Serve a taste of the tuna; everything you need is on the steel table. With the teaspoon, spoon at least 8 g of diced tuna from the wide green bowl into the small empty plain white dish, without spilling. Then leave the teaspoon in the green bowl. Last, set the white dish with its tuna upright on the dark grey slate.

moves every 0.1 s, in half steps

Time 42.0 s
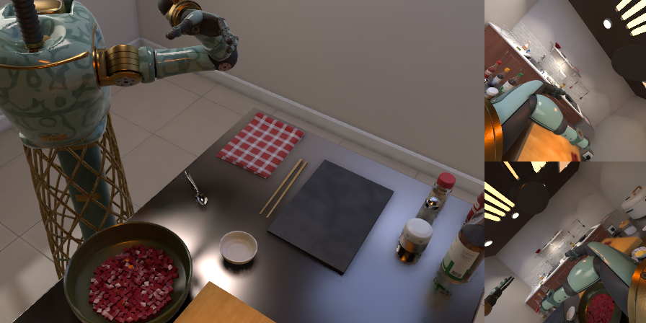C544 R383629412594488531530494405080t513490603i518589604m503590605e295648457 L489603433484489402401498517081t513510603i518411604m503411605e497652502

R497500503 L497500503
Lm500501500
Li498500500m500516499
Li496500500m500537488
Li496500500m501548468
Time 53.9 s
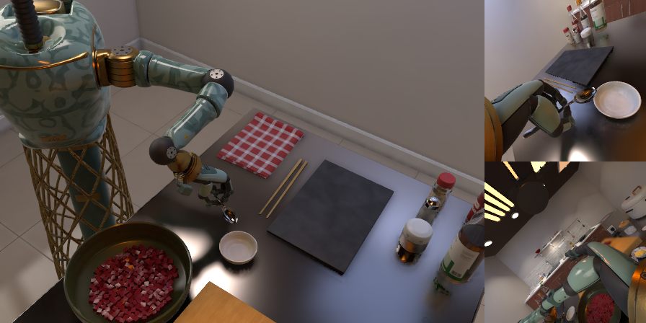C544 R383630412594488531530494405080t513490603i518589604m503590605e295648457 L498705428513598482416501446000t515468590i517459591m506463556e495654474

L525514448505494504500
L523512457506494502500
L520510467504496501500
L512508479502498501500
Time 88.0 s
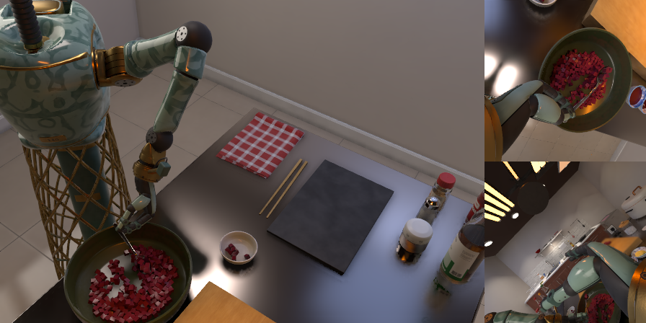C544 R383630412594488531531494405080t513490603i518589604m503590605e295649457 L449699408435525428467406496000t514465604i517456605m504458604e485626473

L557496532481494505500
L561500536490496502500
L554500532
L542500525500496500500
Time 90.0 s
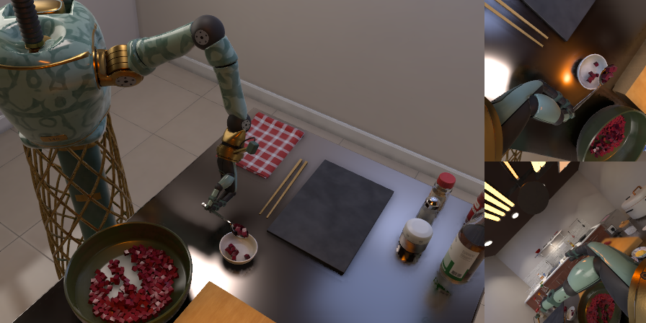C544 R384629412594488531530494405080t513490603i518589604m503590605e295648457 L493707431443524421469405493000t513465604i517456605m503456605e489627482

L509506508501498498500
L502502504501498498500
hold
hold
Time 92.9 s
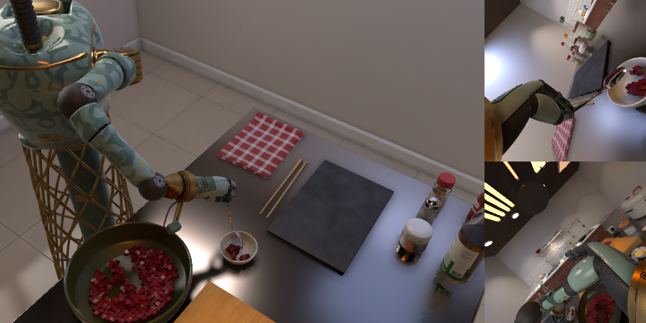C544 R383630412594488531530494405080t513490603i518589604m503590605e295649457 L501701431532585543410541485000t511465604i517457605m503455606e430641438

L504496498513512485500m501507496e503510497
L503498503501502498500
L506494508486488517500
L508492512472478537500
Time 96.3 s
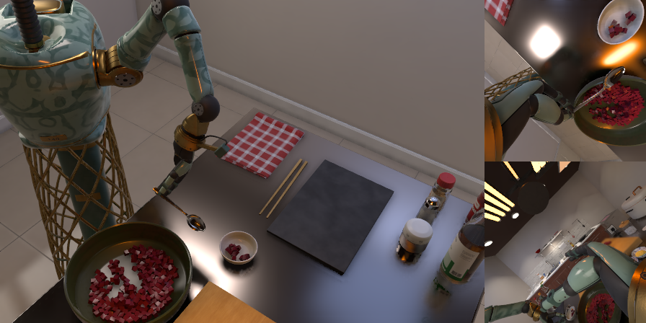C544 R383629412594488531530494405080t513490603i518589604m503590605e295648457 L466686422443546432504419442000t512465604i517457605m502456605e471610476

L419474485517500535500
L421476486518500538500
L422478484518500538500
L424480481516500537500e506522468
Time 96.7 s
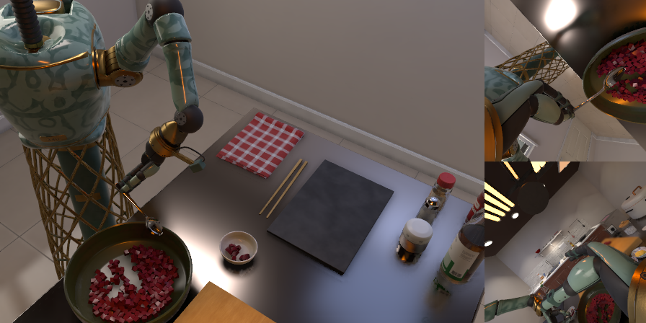C544 R383630412594488531530494405080t513490603i518589604m503590605e295648457 L448681418432539438524431431000t512465604i517457605m502456605e469611470

L427482481516500537500
L432486482517500535500
L442490483516500531500
L455492486511500525500
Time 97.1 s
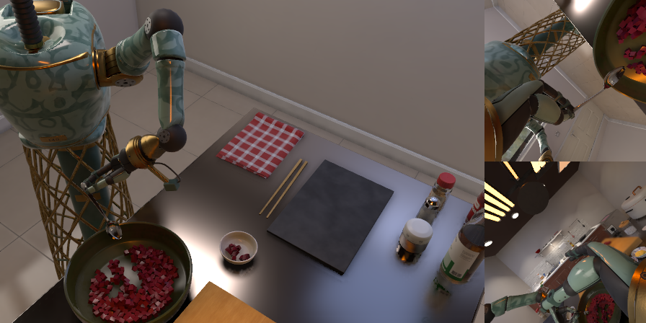C544 R383630412594488531530494405080t513490603i518589604m503590605e295649457 L434678414424529442538447424000t512465604i517457605m502456605e470616463

L472496493506500515500
L487498500502500510500
hold
L500500503
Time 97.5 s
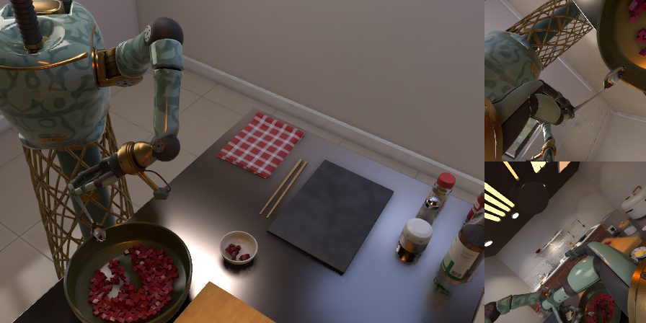C544 R383630412594488531530494405080t513490603i518589604m503590605e295649457 L428676412421524443543455422000t512465604i517457605m502456605e470618461

Lm502509495
hold
hold
Lm500510494
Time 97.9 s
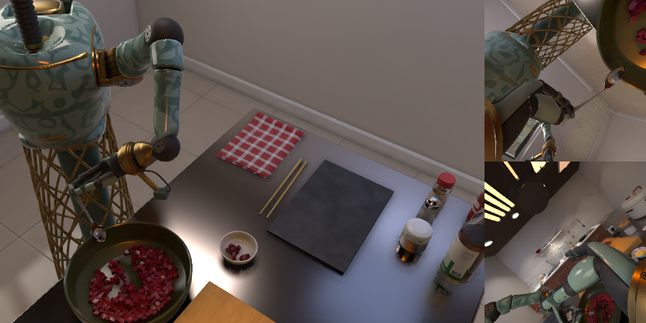C544 R383630412594488531530494405080t513490603i518589604m503590605e295649457 L428677412421524443543455422000t512465604i517457605m504456605e470618461

hold
L503500503
Lt505477488m501508496
hold
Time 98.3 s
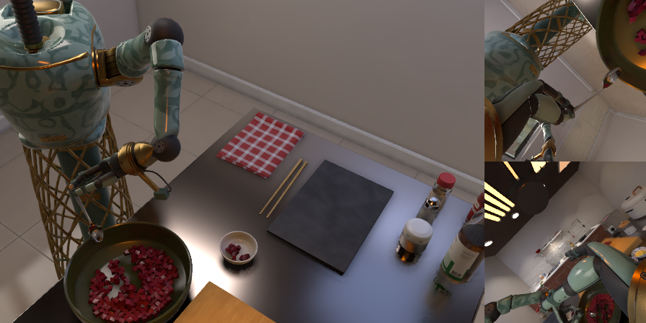C544 R383630412594488531530494405080t513490603i518589604m503590605e295649457 L429677412421524443543454422000t512465604i517457605m502456604e470618461

Lm502506497
hold
L503510505500502500500
L509526508502508501500t504477489m501508496
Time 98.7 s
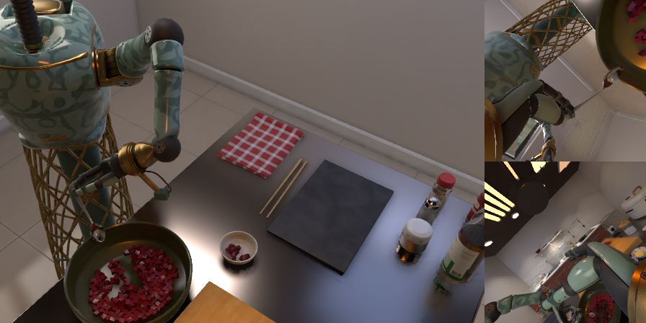C544 R383630412594488531530494405080t513490603i518589604m503590605e295649457 L429677412421524443543455422000t513465604i517457605m503456605e470618460

L515538507502514501500
L516546508502516501500
L514548509502514501500
L508542506502508501500
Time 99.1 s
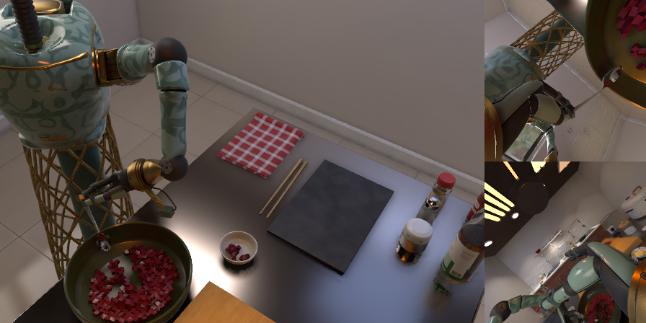C544 R383630412594488531530494405080t513490603i518589604m503590605e295649457 L431686414416523451535456417000t512465604i517457605m503456605e472626455

L503534505502504501500
L501528506
L501526506497500497500
L501524506492500494500
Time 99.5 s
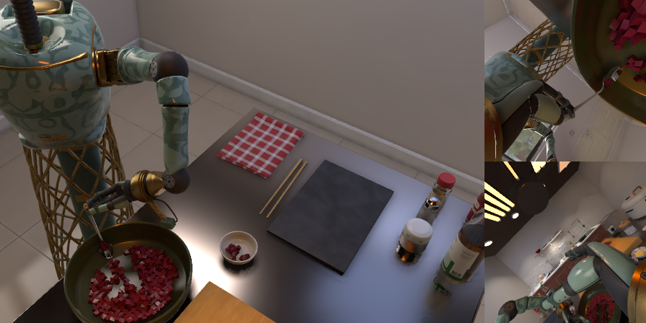C544 R383630412594488531530494405080t513490603i518589604m503590605e295649457 L432694414414523454533456416000t512465604i517457605m503456605e472631452

L501520506488500490500
L499516504485500487500
L502512501483500486500
L504510498485502487500
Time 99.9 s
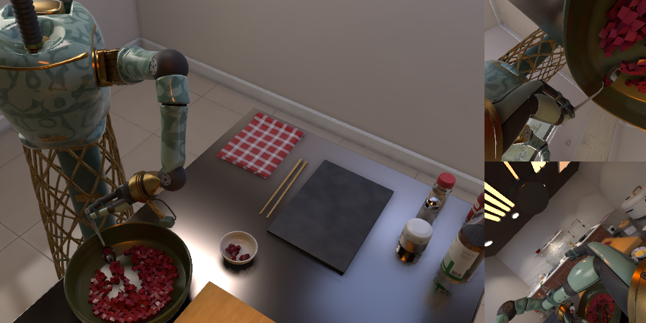C544 R383630412594488531530494405080t513490603i518589604m503590605e295649457 L432698414416525452529445422000t512465604i517457605m503456605e472629453

L505510497488504490500
L508508494491504489500
L511508491493504489500
L511506491492506491500
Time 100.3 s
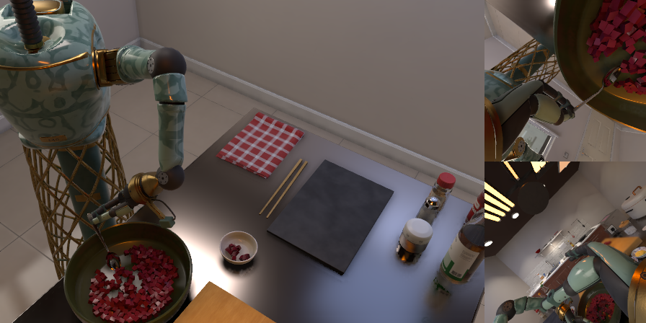C544 R383630412594488531530494405080t513490603i518589604m503590605e295649457 L434700412417529452521437425000t512465604i517457605m503456605e471629452

L510506488494504492500
L512506489494502492500
L512504489494502495500
L512504489495500496500
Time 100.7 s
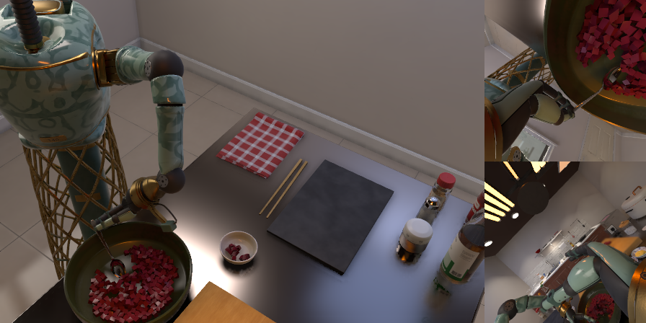C544 R383630412594488531530494405080t513490603i518589604m503590605e295649457 L436701409417531453516433428000t512465604i517457605m503456605e470630451

L513504487495500496500
L513504487493500496500
L512504489491500495500
L511504491491500492500
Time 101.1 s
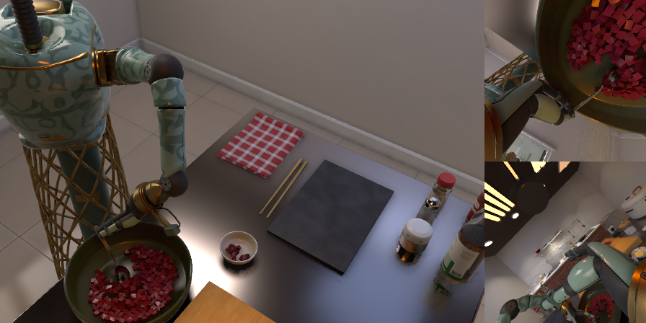C544 R383630412594488531530494405080t513490603i518589604m503590605e295649457 L439702406418531452514429431000t512465604i517457605m503456605e470631450

L509506492489500491500
L508506494486500491500
L507506495485500490500
L505506497485500487500
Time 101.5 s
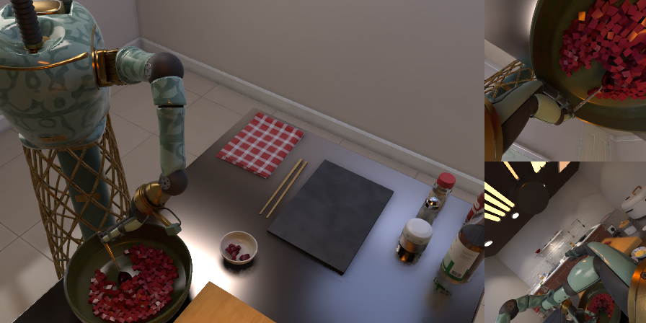C544 R383630412594488531530494405080t513490603i518589604m503590605e295649457 L440703404420532449508422438000t513465604i517457605m503457605e470630451

L504504498482500485500
L503502500477500484500
L502502501476500482500
L500502503474500481500
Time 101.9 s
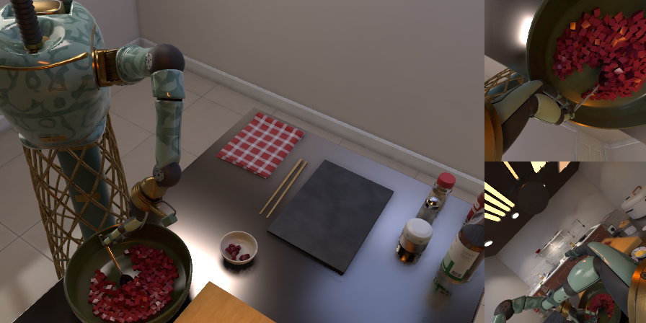C544 R383630412594488531530494405080t513490603i518589604m503590605e295649457 L441704403424533444498413451000t513465604i517456605m503458604e471627453

L502502504473500480500
L503498503473500480500
L500494503471500478500
L499490504471500478500
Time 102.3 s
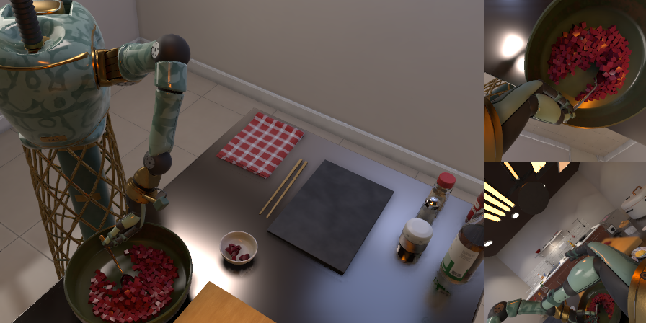C544 R383630412594488531530494405080t513490603i518589604m503590605e295649457 L441704403429532437483406471000t514465604i517456605m503459604e474624458

L498486506471500478500
L501486506473500480500
L502486504479500485500t501476488m500505497
L500490503485500490500
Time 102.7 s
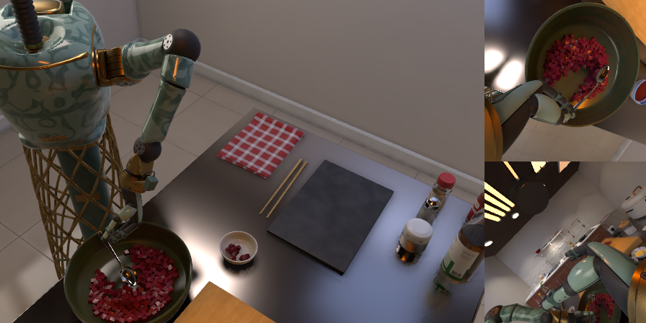C544 R383629412594488531531494405080t513490603i518589604m503590605e295649457 L441701403434529431470405489000t514465604i517456605m503458604e478624463

hold
Lm501504498
hold
L500500503498500499500
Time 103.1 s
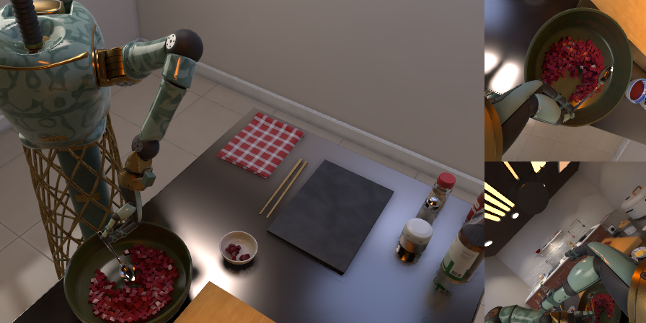C544 R383630412594488531530494405080t513490603i518589604m503590605e295649457 L441700403434528430468406492000t513465604i517456605m503457605e479625463

hold
hold
Lt502477489m501506497
L498494506508500506500
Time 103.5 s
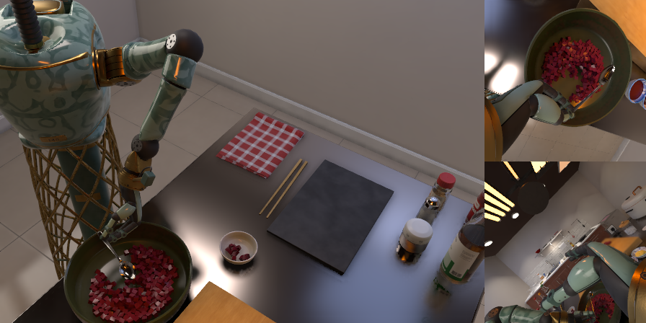C544 R383630412594488531530494405080t513490603i518589604m503590605e295649457 L441700403435528430467406493000t513465604i517456605m503457605e479625463

L493484512520498517500
L487476518529498524500
L487472518535500527500
L489472517538500529500
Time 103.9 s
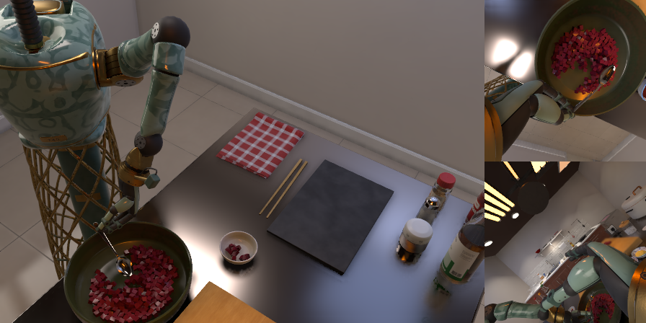C544 R383630412594488531530494405080t513490603i518589604m503590605e295649457 L438696406430531435483405473000t513465604i517456605m503457605e471617463

L490474512538500532500e474494484
L494476510538502532500
L499480507538502532500
L499486504538500532500
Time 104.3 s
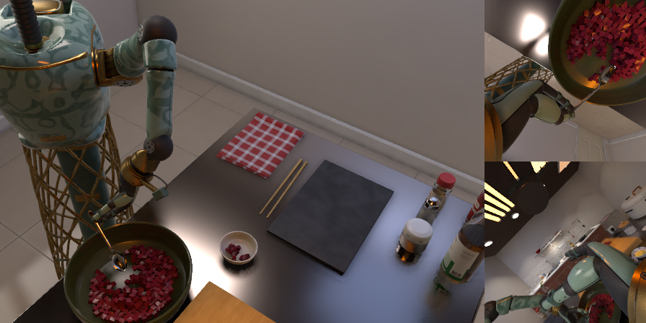C544 R383630412594488531530494405080t513490603i518589604m503590605e295649457 L437691408423532445504416446000t513465604i517456605m503457605e467617459

L500490503537500531500
L500500503531500526500
L500514503521498518500
L501524506511498512500
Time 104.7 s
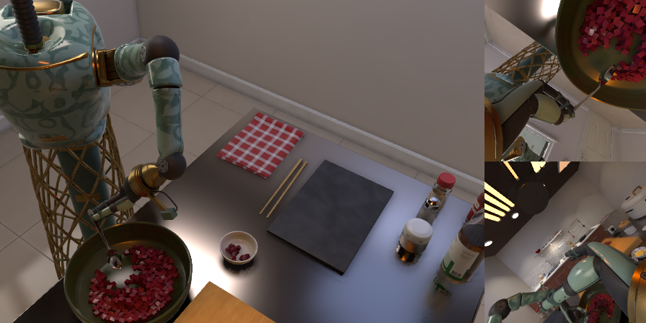C544 R383630412594488531530494405080t513490603i518589604m503590605e295649457 L436690408418529451518431429000t513465604i517456605m503457605e468624454

L499528507
L498528506502500501500
L499528504502498501500
L502524501500500500500
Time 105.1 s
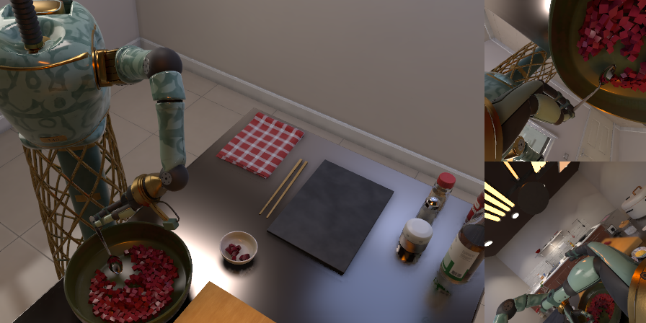C544 R383630412594488531530494405080t513490603i518589604m503590605e295649457 L436696408417528452521435427000t513465604i517456605m503457605e470629451

L505516497497502495500
L508512494494502492500
L508510494492504491500
L508508494491504492500
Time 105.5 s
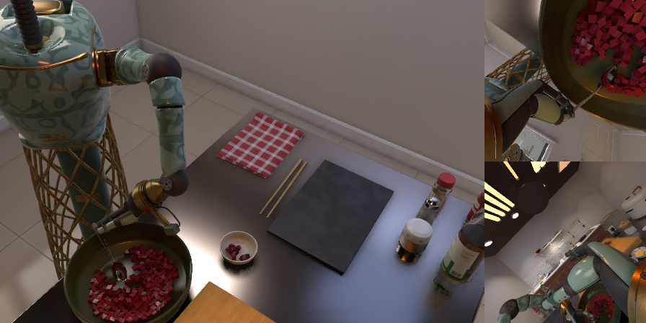C544 R383630412594488531530494405080t513490603i518589604m503590605e295649457 L437700406417530452517432429000t512465604i517456605m503457605e469630450

L509508492491504492500
L509508492491502492500m501507496
L508506491492502491500
L509506489492502491500
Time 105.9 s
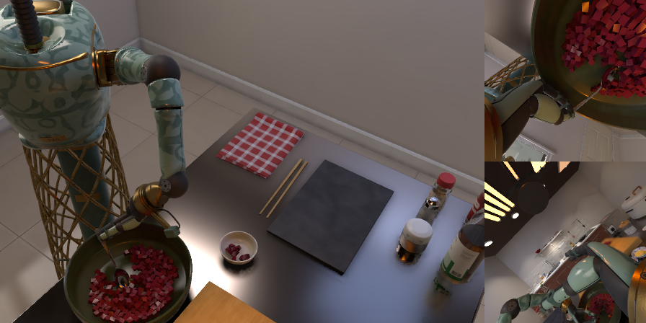C544 R383630412594488531530494405080t513490603i518589604m503590605e295649457 L439702404418532452511426433000t512465604i517456605m503456605e468631449

L511506491491504492500
L509506492489504491500
L509508492489502491500
L508508494488502490500
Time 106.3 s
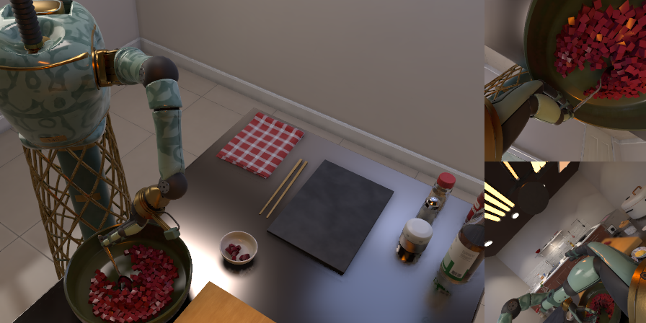C544 R383630412594488531530494405080t513490603i518589604m503590605e295649457 L441703401419533452504421439000t512465604i517456605m503457605e468631448

L508510494486502488500
L508510494485504487500
L508510494483504486500
L507510495483502486500
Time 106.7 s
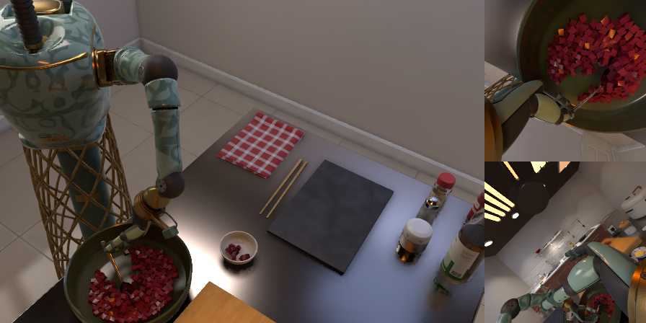C544 R383630412594488531530494405080t513490603i518589604m503590605e295649457 L442705400421535450496416446000t512465604i517456605m503457605e467630449

L506506499482502485500
L503504503479502485500
L500500503477500484500
L500500503477500484500
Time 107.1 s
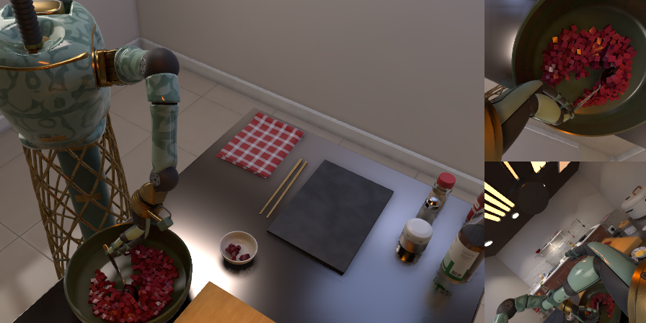C544 R383630412594488531531494405080t513490603i518589604m503590605e295649457 L443707399425537445484409461000t512465604i517456605m503457605e468627451

L502498501476500485500
L502496504475500487500
L499492507473500485500
L498486509472498487500
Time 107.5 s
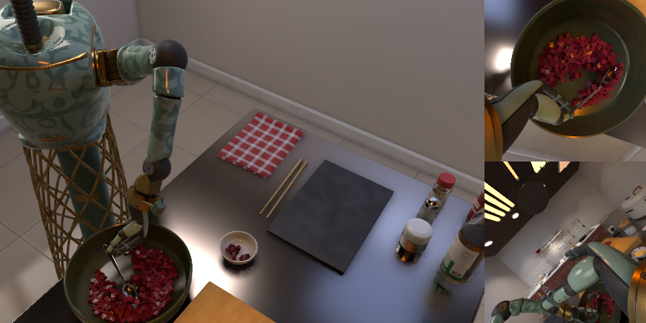C544 R383630412594488531530494405080t513490603i518589604m503590605e295649457 L443706399429534439473406479000t512465604i517456605m503457605e473626456

L495480512472498490500
L495478512474498491500
L495480509476500491500
L496482507480500493500
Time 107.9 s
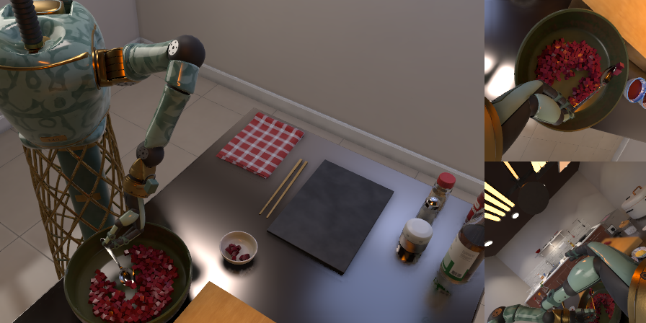C544 R383629412594488531531494405080t513490603i518589604m503590605e295649457 L442701400432527432466406497000t512465604i517456605m503457605e481628463

L499488504485498496500
L500494503
L500498503497500500500
hold
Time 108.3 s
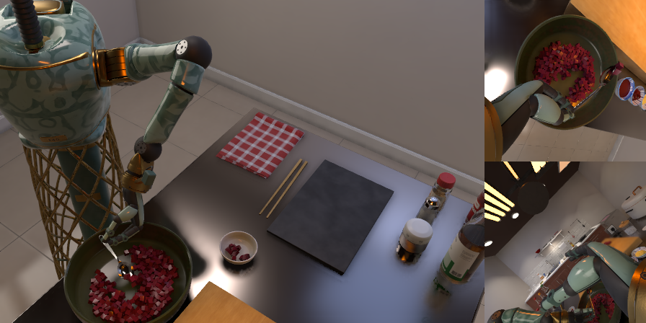C544 R383630412594488531530494405080t513490603i518589604m503590605e295649457 L442699400433523430464407504000t512465604i517456605m503457605e483629465

hold
hold
hold
L491492514512496510500
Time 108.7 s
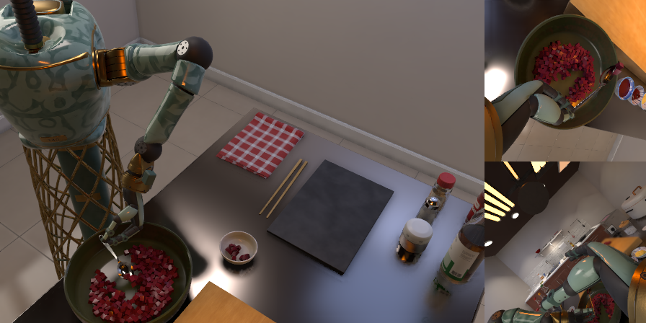C544 R383630412594488531530494405080t513490603i518589604m503590605e295649457 L442699400433523430464407504000t512465604i517456605m503457605e484630465

L479482525525492523500
L474474531533488533500
L474472531537486536500
L478472529540486539500
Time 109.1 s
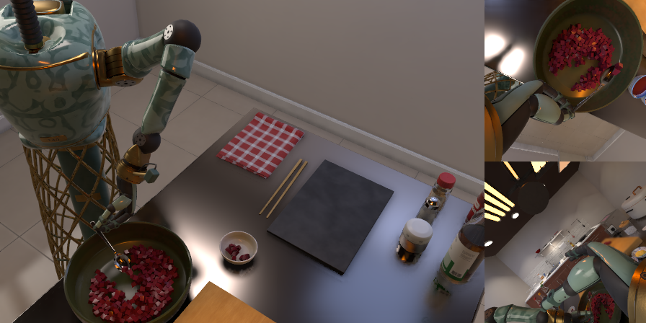C544 R383630412594488531530494405080t513490603i518589604m503590605e295649457 L438695405433524430483403483000t512465604i517456605m503457605e477620466

L482472524539488540500
L489476519539488540500
L494480516540486539500e486496488
L498484514540486539500e499508486
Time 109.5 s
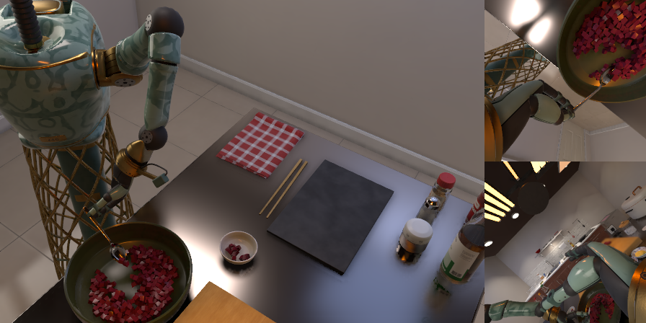C544 R383630412594488531530494405080t513490603i518589604m503590605e295649457 L434689410433526430518415451000t512465604i517456605m503457605e470615465

L501492514538488539500e505516481
L502506510530490533500e509526476
L502520507520494522500
L501528508513496513500
